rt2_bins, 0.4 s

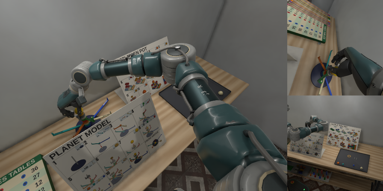R 551 109 184, -1 -1 -100, 16 99 -1, 12, tips 15 33 125, 23 60 125, 6 61 125, -9 40 65, -21 39 59. Base. Head -24 50. Camera 125 -33 705, 59 -26 -77, -41 -91 0

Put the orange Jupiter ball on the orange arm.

0 128 127 152 128 128 128 178 128 120 128 128 136 129 128 135 129 128 128 128 128 128 128 128 128 128 128 128
